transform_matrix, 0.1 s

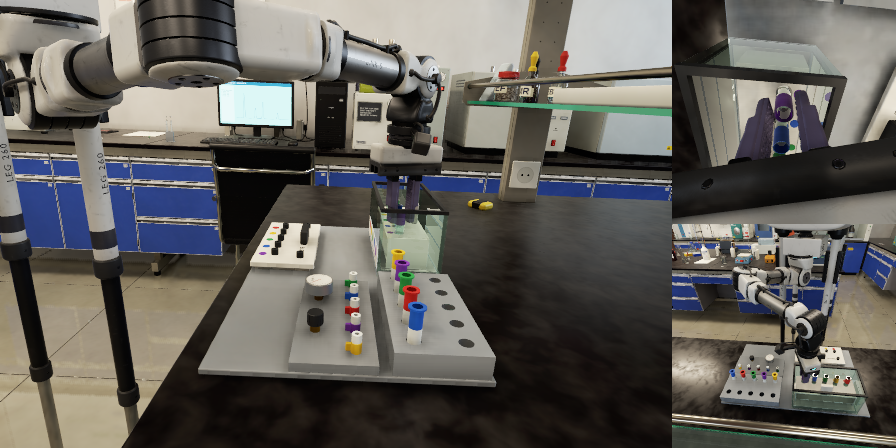R 745 198 108, 0 0 -100, -82 -58 0, 22. Base. Camera 845 -494 302, -29 91 -30, 95 31 4
matrix: 0.578 -0.816 -0.002 0.745 -0.816 -0.578 0.004 0.198 -0.004 -0.001 -1.000 0.108; gripper: 0.022
base: 0.000 0.000 0.000

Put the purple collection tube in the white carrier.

matrix: 0.578 -0.816 -0.002 0.745 -0.816 -0.578 0.004 0.198 -0.005 0.000 -1.000 0.110; gripper: 0.029
